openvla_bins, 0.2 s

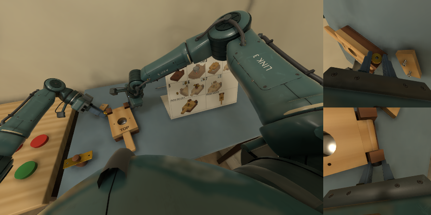R -164 -14 580, -35 43 83, -45 -86 26, 25. L -294 34 539, 68 55 48, -41 -26 87, 27. Base. Head -18 48. Camera 466, 0 -67 -74

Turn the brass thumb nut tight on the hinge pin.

128 128 129 103 137 120 35 128 129 128 185 105 147 49 128 128 128 128 128
